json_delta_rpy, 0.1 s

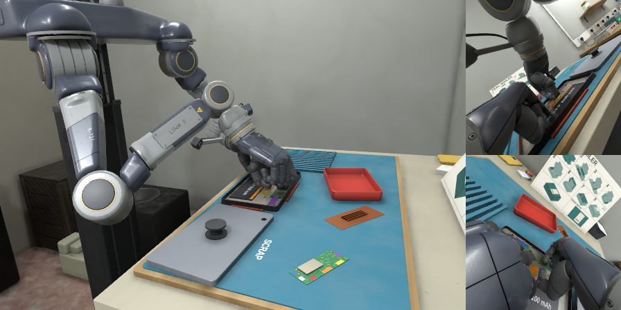R 484 -75 856, 3 0 -100, 100 0 3, 3, tips 17 34 106, 19 60 108, 6 43 74, -10 40 66, -21 39 60. L 447 -26 864, 55 -32 -77, -63 45 -64, 0, tips 20 -44 80, 17 -48 125, 6 -44 75, -10 -40 66, -22 -39 60. Base. Camera 683 -716 1140, -40 87 -28, 91 40 -5

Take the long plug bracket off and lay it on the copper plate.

{"right": {"position": {"x": -0.1, "y": -0.2, "z": -2.2}}}
